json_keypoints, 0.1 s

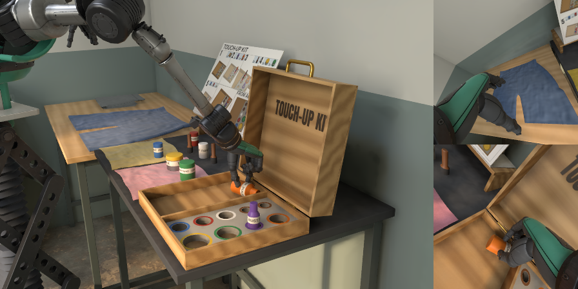R 383 -593 52, 1 0 -100, 99 -10 1, 12, tips 15 28 124, 15 65 125, 6 44 75, -10 40 66, -22 39 60. L 479 287 383, 0 0 -100, -100 1 0, 96, tips 15 12 123, 21 -106 124, 4 -106 125, -13 -107 122, -28 -104 102. Base. Camera -451 -1261 509, 70 64 -31, 66 -75 -3
{"right": {"points": [382.0, -593.0, 172.4, 367.3, -591.4, 52.2, 399.1, -594.8, 52.5], "thumb": [15.1, 27.7, 124.2], "index": [15.2, 65.5, 125.3], "middle": [5.9, 43.9, 74.7], "ring": [-9.9, 40.2, 66.4], "little": [-21.5, 39.3, 60.0]}, "left": {"points": [478.9, 287.4, 503.4, 420.9, 287.9, 383.3, 536.9, 286.8, 383.4], "thumb": [15.1, 12.0, 123.1], "index": [21.1, -105.6, 124.2], "middle": [4.0, -106.2, 125.3], "ring": [-12.6, -106.9, 121.5], "little": [-28.1, -104.4, 102.2]}, "base": [0.0, 0.0, 0.000]}

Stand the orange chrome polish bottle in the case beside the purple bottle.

{"right": {"points": [380.2, -592.3, 172.0, 365.6, -590.7, 51.9, 396.8, -594.0, 52.2], "thumb": [14.8, 27.1, 124.4], "index": [15.0, 64.8, 125.2], "middle": [5.8, 43.9, 74.8], "ring": [-9.3, 40.2, 66.0], "little": [-21.4, 39.3, 60.1]}, "left": {"points": [479.0, 287.0, 503.4, 421.0, 287.5, 383.4, 537.0, 286.4, 383.5]}, "base": [0.0, 0.1, 0.000]}
